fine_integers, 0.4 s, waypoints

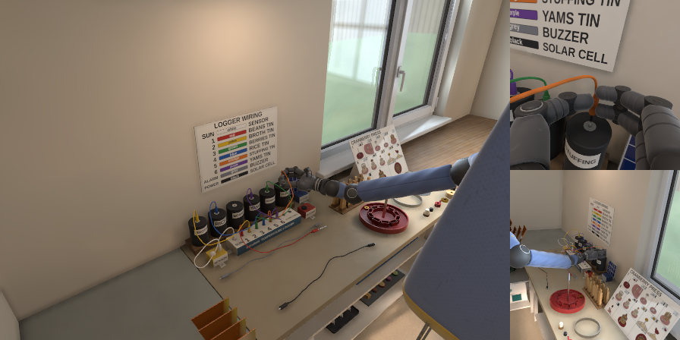R 1032 -163 182, 90 42 -3, 43 -90 11, 1, tips 0 -13 159, 15 10 160, -15 11 161. Base. Camera -91 650 937, 76 -45 -46, -52 -85 -3
103210,-16328,18195,-20275,-5713,-20134,121,0,-1329,15935,1517,971,16008,-1517,1113,16123,0,0,0

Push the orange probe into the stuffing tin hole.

103211,-16332,15318,-20289,-5700,-20126,0,0,577,14631,1517,-419,15111,-1517,-688,15116,-5,0,-1
